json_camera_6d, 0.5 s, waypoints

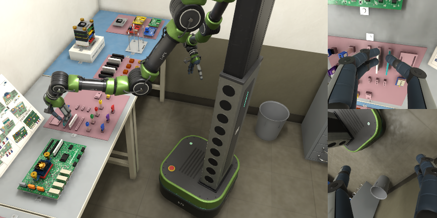R 226 -244 2151, 9 89 45, -44 -37 82, 126, tips 0 -75 146, 12 74 147, -12 74 147. L -489 45 1459, 10 74 67, -96 -9 25, 12, tips 0 15 145, 12 -14 146, -12 -14 147. Base. Camera 2000, 2 -72 -70
{"right": {"position": [0.226, -0.244, 2.151], "rotation": [-0.892, 0.276, -0.358, -0.442, -0.370, 0.817], "gripper": 0.126, "thumb": [0.000, -0.075, 0.146], "index": [0.012, 0.074, 0.147], "middle": [-0.012, 0.074, 0.147]}, "left": {"position": [-0.489, 0.045, 1.459], "rotation": [-0.249, 0.667, -0.702, -0.963, -0.092, 0.254], "gripper": 0.012, "thumb": [0.000, 0.015, 0.145], "index": [0.012, -0.014, 0.146], "middle": [-0.012, -0.014, 0.147]}, "base": [0.000, 0.000, 0.000]}

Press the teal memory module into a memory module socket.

{"right": {"position": [0.226, -0.243, 2.151], "rotation": [-0.892, 0.276, -0.358, -0.442, -0.371, 0.817], "gripper": 0.126, "thumb": [0.000, -0.075, 0.146], "index": [0.012, 0.074, 0.147], "middle": [-0.012, 0.074, 0.147]}, "left": {"position": [-0.493, 0.040, 1.528], "rotation": [-0.240, 0.672, -0.700, -0.966, -0.096, 0.239], "gripper": 0.013, "thumb": [0.000, 0.015, 0.145], "index": [0.012, -0.014, 0.146], "middle": [-0.012, -0.014, 0.147]}, "base": [0.000, 0.000, 0.000]}
